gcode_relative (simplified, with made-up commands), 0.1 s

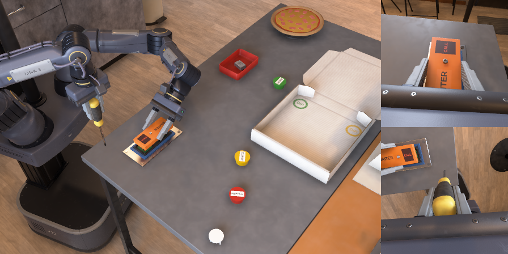R 421 -173 238, 0 0 -100, -38 -93 0, 29. L 525 -48 62, -26 -78 -58, -95 31 0, 55. Camera 1039 -834 1085, -29 61 -74, 92 39 -4

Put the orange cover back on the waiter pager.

T1 G91 G1 X0.0 Y0.0 Z0.0 A0.0 B0.0 C0.0 S0.0
T2 G91 G1 X-0.7 Y-0.1 Z-5.5 A0.0 B0.0 C0.0 S45.5
